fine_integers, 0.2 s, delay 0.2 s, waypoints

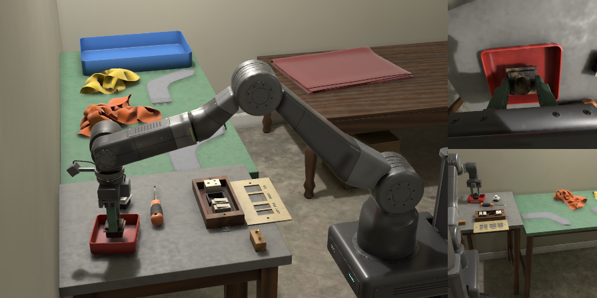R 732 -122 55, 0 0 -100, -20 -98 0, 41. Base. Camera 758 1290 960, -19 -87 -45, -98 22 -1
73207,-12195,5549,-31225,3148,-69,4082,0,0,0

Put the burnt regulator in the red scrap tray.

73164,-12390,3949,-31230,3154,-97,3083,-3,12,3
